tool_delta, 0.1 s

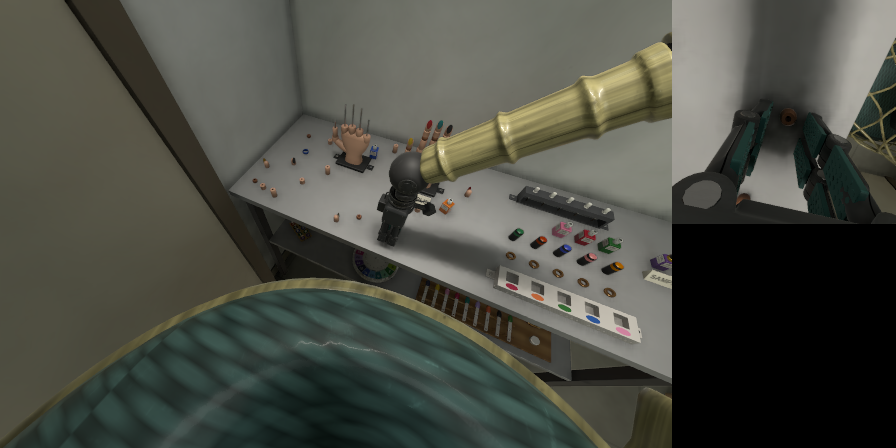R 154 587 368, 0 100 0, -45 0 -89, 35. Camera 1367, 0 83 56, 100 0 0

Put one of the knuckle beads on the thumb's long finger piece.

R500500500500500500465
